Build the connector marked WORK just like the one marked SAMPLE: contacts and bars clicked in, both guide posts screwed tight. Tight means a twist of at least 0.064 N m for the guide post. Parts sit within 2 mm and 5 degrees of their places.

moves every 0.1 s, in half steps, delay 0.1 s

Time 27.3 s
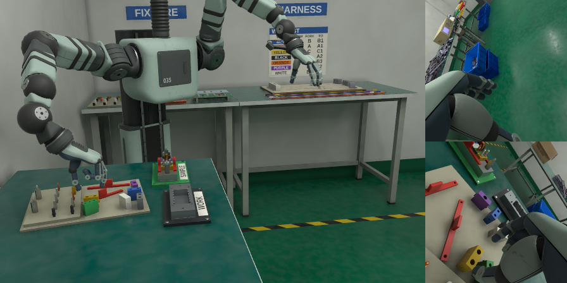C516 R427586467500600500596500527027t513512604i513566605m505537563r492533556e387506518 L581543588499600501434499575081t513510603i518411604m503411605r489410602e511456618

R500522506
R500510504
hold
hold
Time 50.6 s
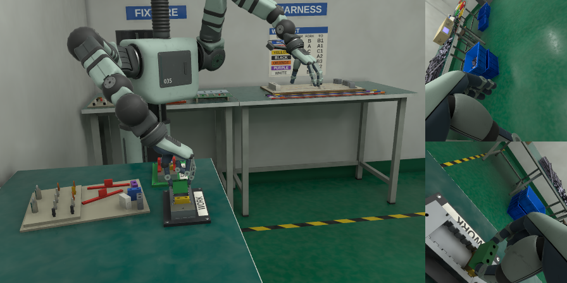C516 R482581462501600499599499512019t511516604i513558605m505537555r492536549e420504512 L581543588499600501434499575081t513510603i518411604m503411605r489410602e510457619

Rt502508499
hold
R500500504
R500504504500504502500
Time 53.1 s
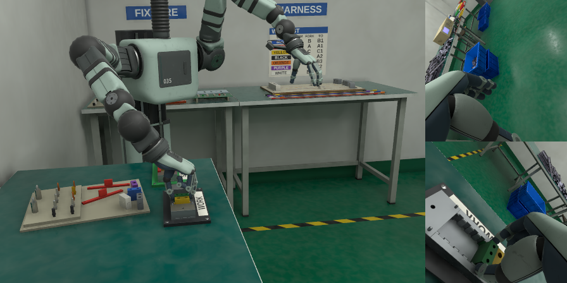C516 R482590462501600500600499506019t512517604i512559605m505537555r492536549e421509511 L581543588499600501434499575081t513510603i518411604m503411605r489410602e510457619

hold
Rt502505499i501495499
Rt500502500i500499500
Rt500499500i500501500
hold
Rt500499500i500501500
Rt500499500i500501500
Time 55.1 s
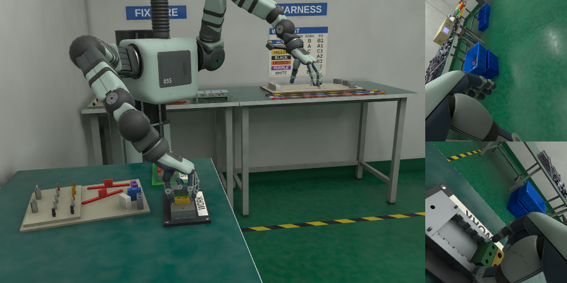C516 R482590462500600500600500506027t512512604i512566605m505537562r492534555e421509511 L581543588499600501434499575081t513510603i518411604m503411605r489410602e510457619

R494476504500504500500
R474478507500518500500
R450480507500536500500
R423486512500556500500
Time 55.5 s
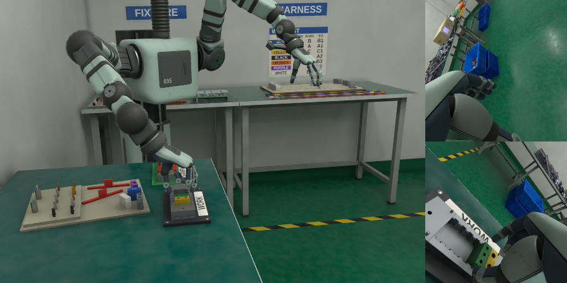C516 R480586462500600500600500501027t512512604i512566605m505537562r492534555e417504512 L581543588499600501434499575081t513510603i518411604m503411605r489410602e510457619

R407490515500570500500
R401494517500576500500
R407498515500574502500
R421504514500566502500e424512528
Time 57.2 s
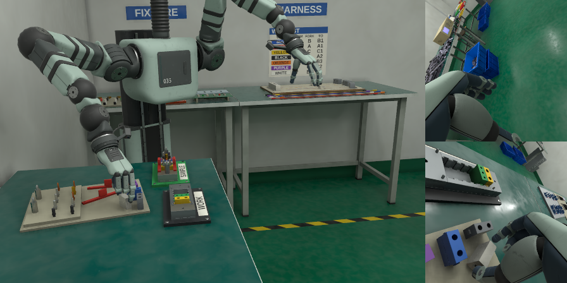C516 R447592467499600500564500424027t512512604i512566605m505537562r492534555e384503521 L581543588499600501434499575081t513510603i518411604m503411605r489410602e511457619

R500498504500500500500
R500498504t500502500i500498500
Rt500505500i500495500
Ri500495500
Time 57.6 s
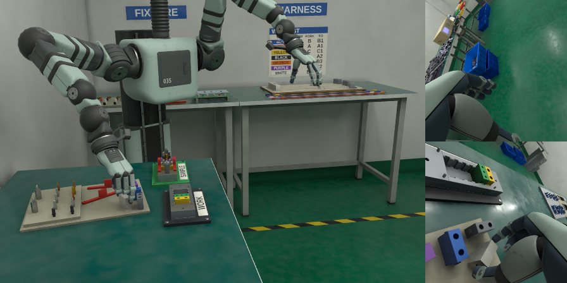C516 R447592467499600500565501424026t512512604i512566605m505537562r492534555e384503521 L581542588499600501434499575081t513510603i518411604m503411605r489410602e511457619

Rt500504500i500495500
Rt500504500i500495500
Rt500504500i500494500
Rt501503499i501496499
Rt501506499i501494499m500500498r500500498
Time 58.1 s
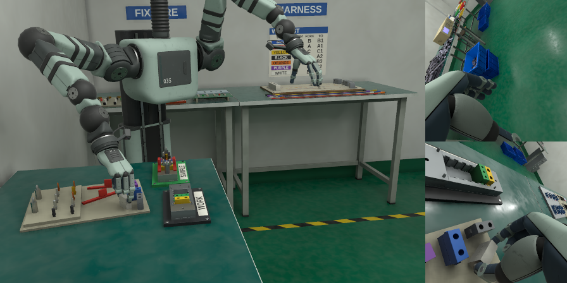C516 R447592467499600500565501424019t512517605i512560606m505537562r492534555e384503521 L581542588499600501434499575081t513510603i518411604m503411605r489410602e511457619

Rm500500497
Rt500508499i500493499r500500497
Rm500500497
Rm500500497r500500498
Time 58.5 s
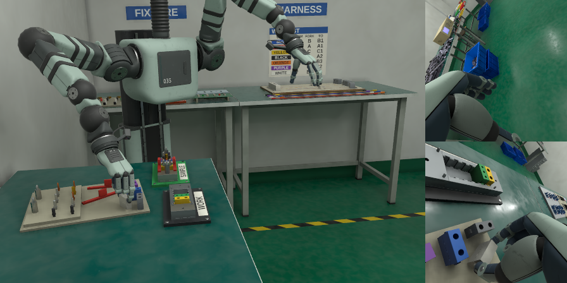C516 R447592467499600500565501424018t513517604i513560606m506537560r492534553e384503521 L581543588499600501434499575081t513510603i518411604m503411605r489410602e511457619

hold
R500496502i501492498m500500498r500500498
R502482502
R506466502500498500500
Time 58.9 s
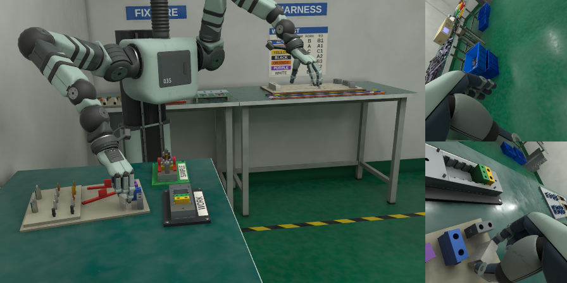C516 R447591467499600500565501424018t512518604i512560606m506537557r492534551e384503521 L581543588499600501434499575081t513510603i518411604m503411605r489410602e511457619

R518448503500490500500m500501499r500501499
R532440502498476500500
R552448501498458500500
R568464502500442500500
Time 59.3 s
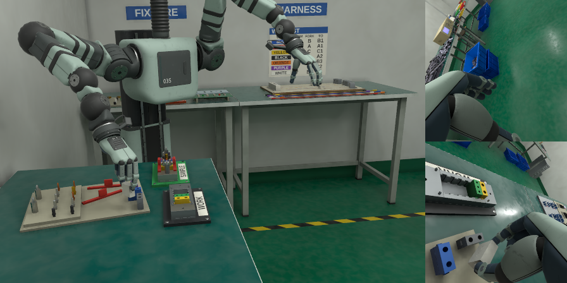C516 R450582466499600500571500429019t512517604i512560605m506537555r492534550e385499522 L581542588500600501434499575081t513510603i518411604m503411605r489410602e511457619

R576478500500432500500
R580486500500430500500
R578492502500432500500
R574496502500436498500
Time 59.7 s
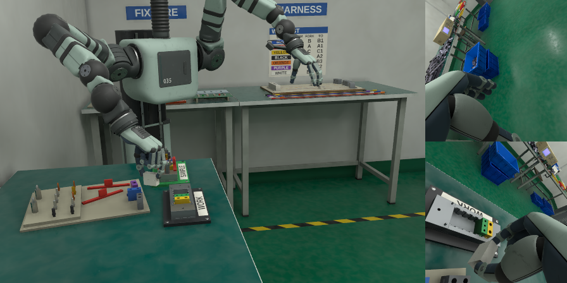C516 R468577466499600499597501474019t512517604i512560605m506538555r492535550e404495516 L581543588499600501434499575081t513510603i518411604m503411605r489410602e511457618

R562506501500446498500
R548516503500458500500
R528520503500478500500
R514518505498494498500
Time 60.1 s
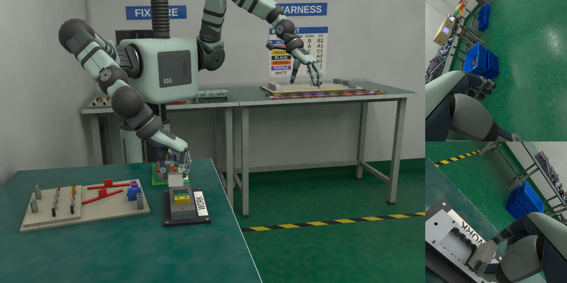C516 R479578465500600499600500508019t512517604i512560605m506538555r492535550e416499513 L581543588500600501434499575081t513510603i518411604m503411605r489410602e510457619

R502510502498500498500
hold
hold
hold
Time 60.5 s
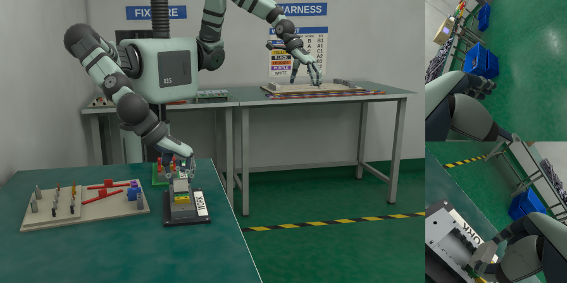C516 R481581465500600499599500512019t512517604i512560605m506538555r492535550e418501512 L581542588500600501434499575081t513510603i518411604m503411605r489410602e510457619

hold
R502502504502500504500
R502504504504500508500
R502506504502500508500
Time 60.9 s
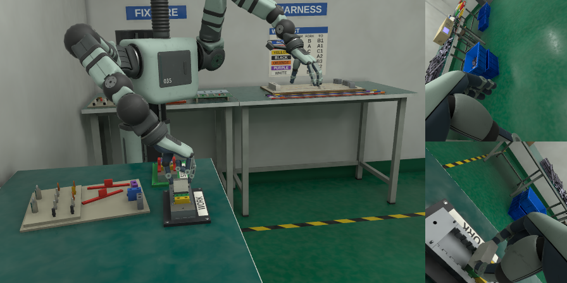C516 R481581465500600499599501511019t512517604i512560605m506538555r492535550e418502512 L581542588499600501434499575081t513510603i518411604m503411605r489410602e510457619

R500508502
R498510502
R500510502
R500510502
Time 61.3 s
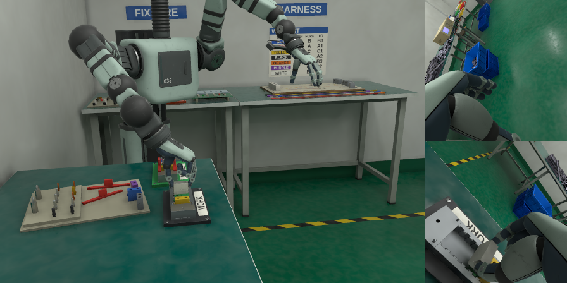C516 R481584465496600500599504511019t512517604i512560605m506538555r492535550e421503512 L581543588499600501434499575081t513510603i518411604m503411605r489410602e510457619

R500508502
R500508502
R500510502
R500510502
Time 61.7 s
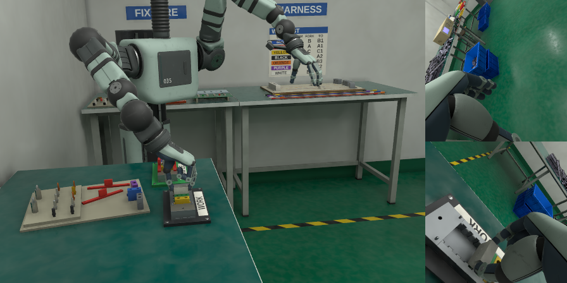C516 R481586465496600500599504511019t512517604i512560605m506538555r492535550e421504512 L581543588499600501434499575081t513510603i518411604m503411605r489410602e510457619

R500510502
R500508504
R500508504t499507499i502493499r500501499
R500508504
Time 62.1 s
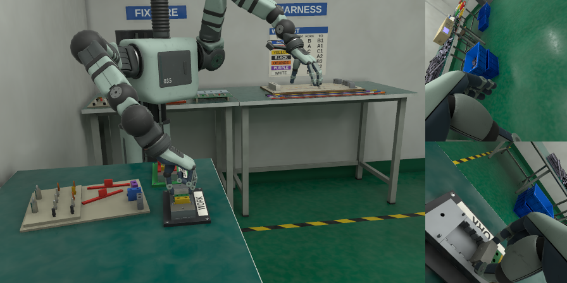C516 R481588465496600500599504511019t512517604i512560605m506538555r492535550e422506511 L581543588499600501434499575081t513510603i518411604m503411605r489410602e510457619

hold
hold
hold
Rt500503500i500497500
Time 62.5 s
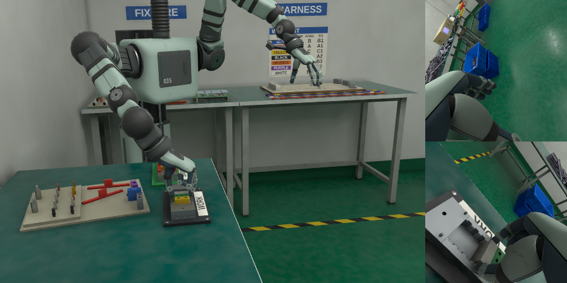C516 R481590465496600500599504511019t512517605i513560605m506538555r492536549e422506511 L581542588499600501434499575081t513510603i518411604m503411605r489410602e510457619

Rt500499500i500501500
hold
Rt500499500i500501500
Ri500501500
Rt500498500i500502500
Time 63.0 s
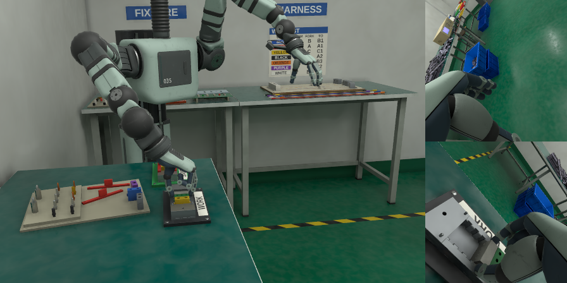C516 R481590465496600500599504511021t512516605i513561605m506538555r492536549e422506511 L581543588499600501434499575081t513510603i518411604m503411605r489410602e510457619

Rt500496500i500505500
Ri500506500
hold
Ri500504500
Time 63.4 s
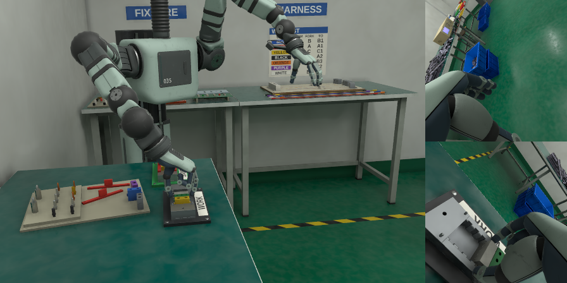C516 R481590465496600500599504511027t512512605i513566605m506538555r492536549e422506511 L581543588499600501434499575081t513510603i518411604m503411605r489410602e510457619

Rt501500500i500501500m500499503r500499503
Ri500499500m500500505r500499504
Rr500499505
Rm500500504r500499504
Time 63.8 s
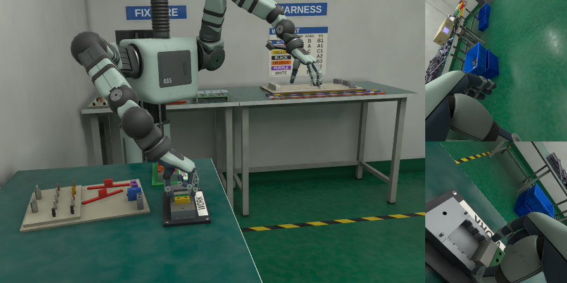C516 R481590465496600500599504511028t512512605i513567605m506537559r492535552e422506511 L581543588499600501434499575081t513510603i518411604m503411605r489410602e510457619

hold
R500496502m500499502
R500490502r500500501
R500484504
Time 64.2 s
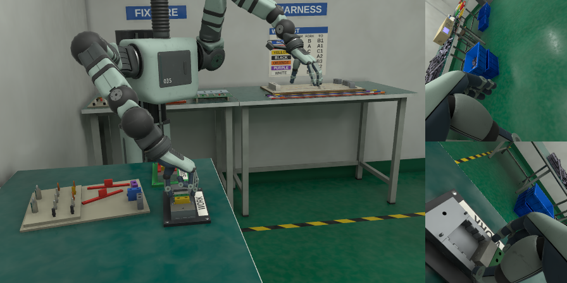C516 R481589465496600500599504511027t512512605i513566605m506536562r492534555e422506511 L581543588499600501434499575081t513510603i518411604m503411605r489410602e510457619

R500478504
R486476507
R467478514500498498500
R443484525500494498500
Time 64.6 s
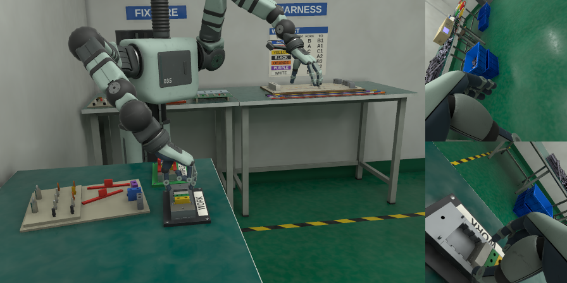C516 R480585466496600500599504512027t512512605i513566605m506536562r492534556e420503512 L581543588499600501434499575081t513510603i518411604m503411605r489410602e510457619

R420490534500492498500e429478512
R412494537498492496500e419482516
R412496537498492496500e425484520
R424500532500492498500e441490519
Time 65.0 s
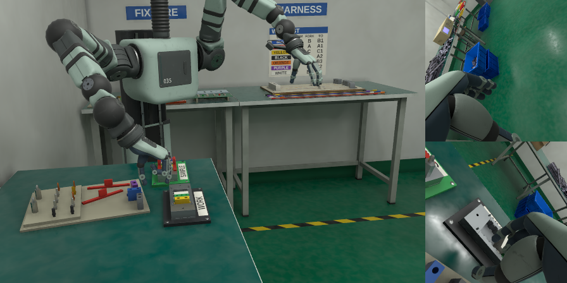C516 R463584472499600499599501517027t512512605i513566605m506536562r492534556e406498514 L581542588499600501434499575081t513510603i518411604m503411605r489410602e510457619

R438506527500494498500
R457512520500496500500
R475516515
R488512507
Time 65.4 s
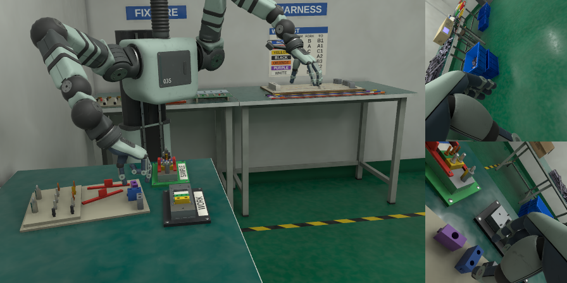C516 R452586477500600499598500521027t512512605i513566605m506536562r492534556e395497518 L581542588499600501434499575081t513510603i518411604m503411605r489410602e511457619

hold
hold
R500498504
R500508504
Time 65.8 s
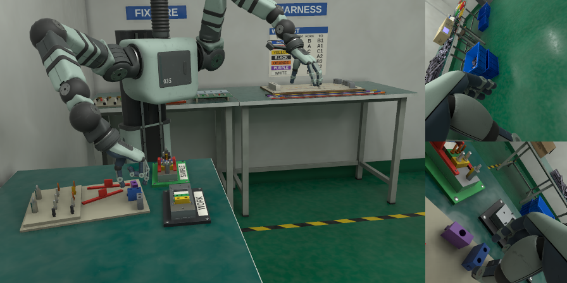C516 R451587477500600499598501521027t512512605i513566605m506536562r492534556e394498518 L581543588499600501434499575081t513510603i518411604m503411605r489410602e511457619

R500516502
R500518502
R500514502
R500508502
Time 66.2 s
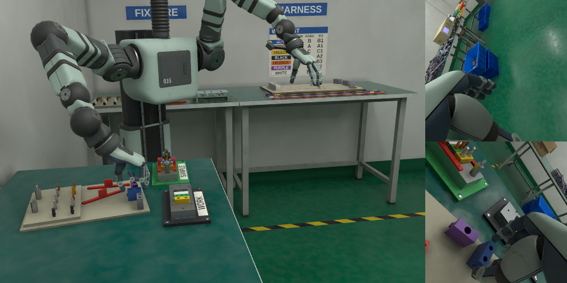C516 R450591477499600499598501521027t512512605i513566605m506536562r492534556e395499517 L581543588499600501434499575081t513510603i518411604m503411605r489410602e511457619

hold
R500498502500500502500
Rt500502500i499498500
Rt500505500i499495500
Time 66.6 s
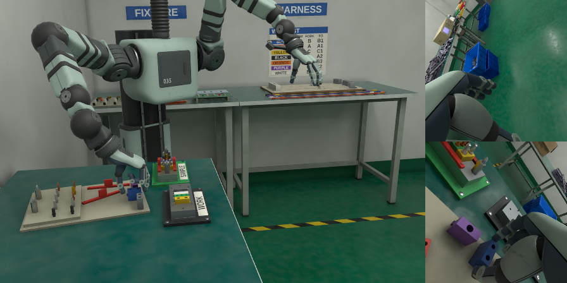C516 R450592477499600499598502521027t512512605i513566605m506536562r492534556e395500517 L581542588500600501434499575081t513510603i518411604m503411605r489410602e511457619

Ri500495500
Rt500505500i500495500
Rt500505500i500494500
Rt500502500i500497500
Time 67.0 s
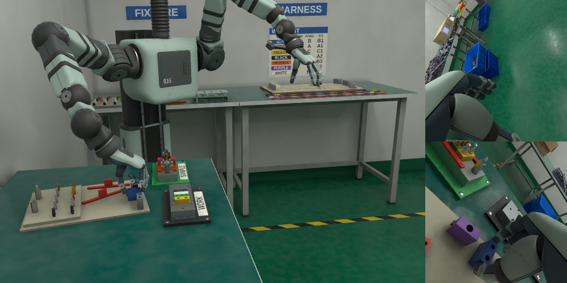C516 R450592477498600499598502521020t512517605i512561605m506536562r492534556e396500517 L581542588499600501434499575081t513510603i518411604m503411605r489410602e511457619

Rt500504499i501496499r500500499
Rt500506498i501493498m500500498r500500497
Rm500500497
Rt501508499i501493499
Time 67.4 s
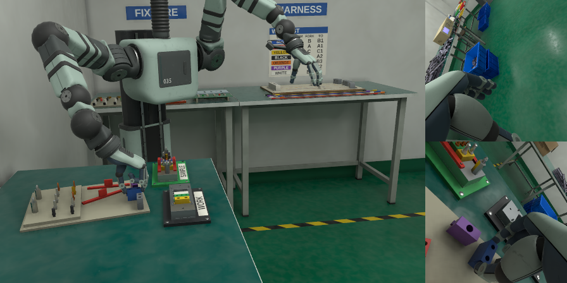C516 R450592477499600499598502521018t512517604i513560605m506536561r492534554e396500517 L581543588499600501434499575081t513510603i518411604m503411605r489410602e511457619

Rm500500497r500500498
Rm500500497r500500498
Rr500500498
R502494502
R508480500i500492499m500501498r500501498
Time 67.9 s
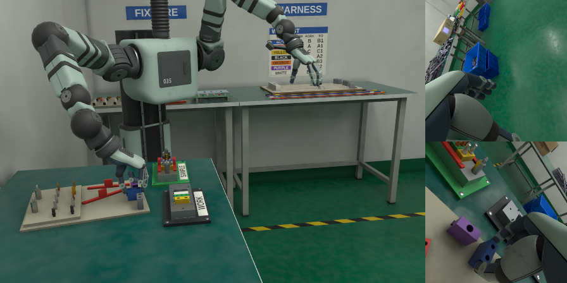C516 R450592477499600499598502521018t513518605i513560605m506536557r492534551e396500517 L581542588499600501434499575081t513510603i518411604m503411605r489410602e511457619

R518464499
R546456492500504498500
R575456484500508498500
R591464479498508500500
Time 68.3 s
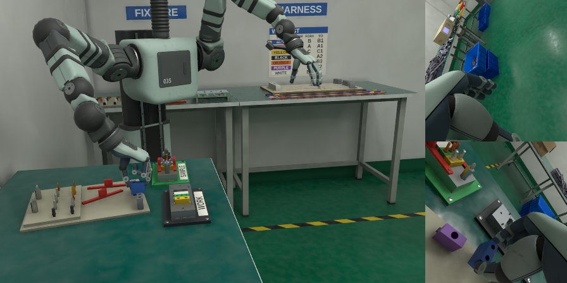C516 R455586476499600499598501520018t513518605i512560606m506537555r492535549e398497517 L581542588500600501434499575081t513510603i518411604m503411605r489410602e511457619

R595472477498508500500
R583482480500508498500
R567490486500508498500
R544500492
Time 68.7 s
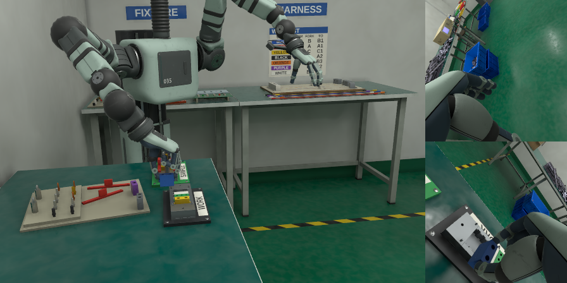C516 R476580471500600500599500513018t513518605i512560606m506537555r492535549e413498514 L581543588499600501434499575081t513510603i518411604m503411605r489410602e510457619

R526508497
R510508499
hold
hold
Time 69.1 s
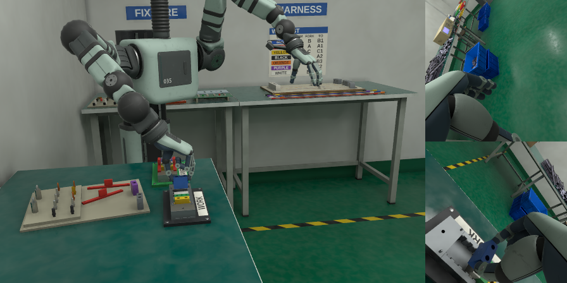C516 R481581469500600499599500512018t513518605i512560606m506537555r492535549e416499513 L581542588499600501434499575081t513510603i518411604m503411605r489410602e510457619

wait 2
R500498504
R500502504500500502500t499507499
R500504502502500504500
R500508502
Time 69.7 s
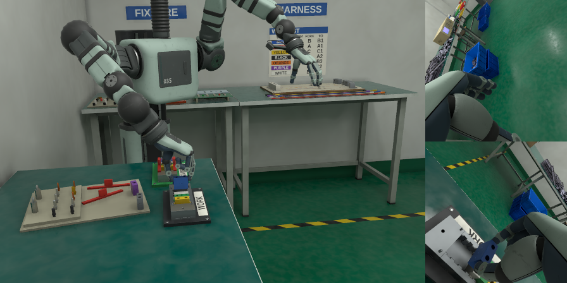C516 R481581469500600499599500512018t513518605i512560606m506537555r492535549e416499513 L581542588499600501434499575081t513510603i518411604m503411605r489410602e510457619

R500508502
R498508502
R498508502
R500510502
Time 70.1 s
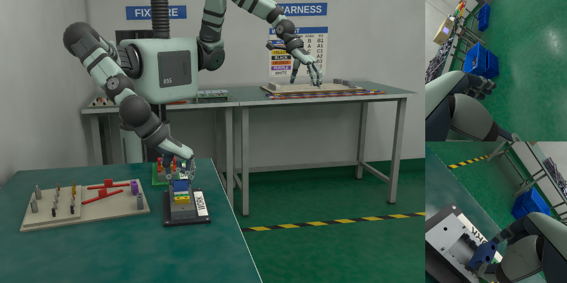C516 R481584469498600500599502512019t512517605i512560606m506537555r492535549e417501513 L581543588499600501434499575081t513510603i518411604m503411605r489410602e510457619

R500510502
R500510502
R500510502
R500510502
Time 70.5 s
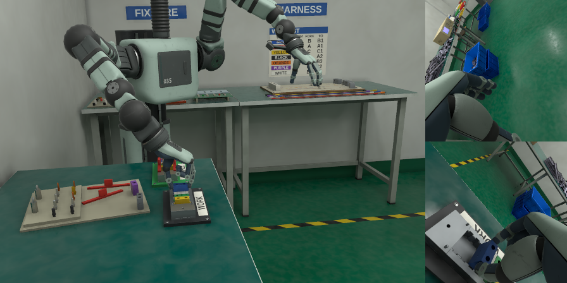C516 R481586469498600500599502512019t511518605i512560606m506537555r492535549e418502512 L581543588499600501434499575081t513510603i518411604m503411605r489410602e510457619

R500510502
R500510504
R500508504
R500508504
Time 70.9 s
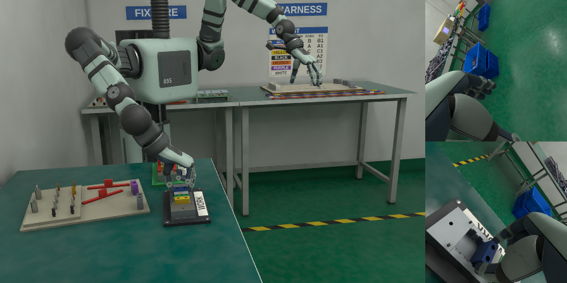C516 R481589469498600500599502512019t511518605i512560606m506537555r492535549e418504512 L581543588499600501434499575081t513510603i518411604m503411605r489410602e510457619

hold
hold
Rt501507499
Rt501503499i501497499
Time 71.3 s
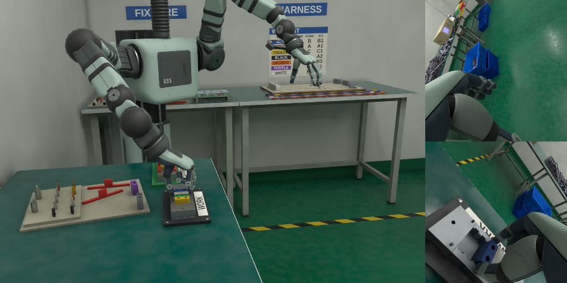C516 R481590469498600500599502512019t512517605i512560606m506537555r492535549e419504512 L581542588499600501434499575081t513510603i518411604m503411605r489410602e510457619

Rt499500500i500501500
Rt500499500
Ri500501500
Rt500499500i500501500
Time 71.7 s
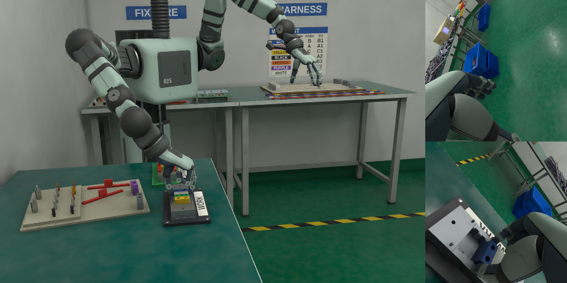C516 R481590469498600500599502512021t512516605i512561606m506537555r492535549e419504512 L581542588499600501434499575081t513510603i518411604m503411605r489410602e510457619

Rt500498500i500502500
Rt500495500i500506500m500500501r500500501
Ri500507500m500499504r500499503
Rt501498500i501507500m500500505r500499504
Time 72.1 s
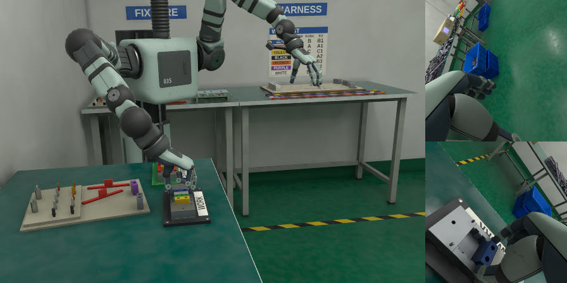C516 R481590469498600500599502512025t512513605i512564606m506537556r492535550e419504512 L581543588499600501434499575081t513510603i518411604m503411605r489410602e510457619

Ri501502500m500500505r500499504
Ri501499500r500500503
Rm500500502r500500502
Ri500498500
Rr500500501
